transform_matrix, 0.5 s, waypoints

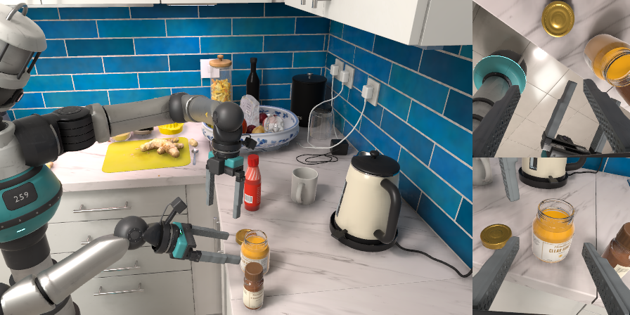R 451 272 989, 51 76 -41, 83 -55 2, 80. L 384 331 1042, 3 -14 -99, 100 -5 3, 80. Camera 874 -238 1562, -55 70 -45, 79 62 0
right matrix: 0.207 0.832 0.514 0.451 0.349 -0.554 0.756 0.272 0.914 0.023 -0.405 0.989; gripper: 0.080
left matrix: 0.051 0.998 0.025 0.384 0.989 -0.047 -0.143 0.331 -0.142 0.032 -0.989 1.042; gripper: 0.080

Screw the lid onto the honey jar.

right matrix: 0.202 0.834 0.513 0.456 0.346 -0.551 0.760 0.276 0.916 0.024 -0.400 0.984
left matrix: -0.478 0.879 0.006 0.410 0.879 0.478 -0.004 0.396 -0.006 0.003 -1.000 0.977
